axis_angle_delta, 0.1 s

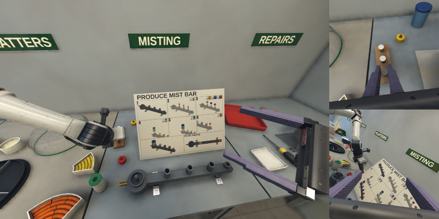R 396 -109 291, 38 92 -7, 85 -32 42, 128. L 452 359 57, 55 31 -78, 49 -87 0, 19. Base. Head 15 36. Camera 155 23 504, 78 21 -59, 26 -96 0

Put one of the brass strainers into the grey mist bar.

right position: 0.0 0.0 0.0
left position: -0.3 -0.9 2.5; rotation: -0.10 0.38 -0.92 3.8; gripper: 1.6
base: 0.0 0.0 0.0
